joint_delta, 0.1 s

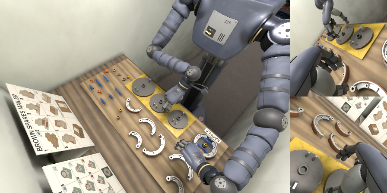R joints 38 8 -77 108 2 -103 80, 415 61 108, 1 0 -100, 100 -6 1, 72, tips 15 3 124, 24 88 126, 6 92 125, -10 40 66, -22 40 59. L joints 55 33 -42 45 99 -102 -113, 565 273 143, 2 -24 -97, 44 87 -21, 40, tips 15 -19 124, 21 -74 126, 4 -74 125, -12 -75 122, -27 -77 109. Torso joints 787. Base. Camera 806 239 800, -39 -40 -83, -75 66 3

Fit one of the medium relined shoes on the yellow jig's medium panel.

R513548530500524520500478t500514500i500489500m500488500r500500500l500500500 L501500500500500499500501t500500500i500500500m500500500r500501500l500500500 B500500500
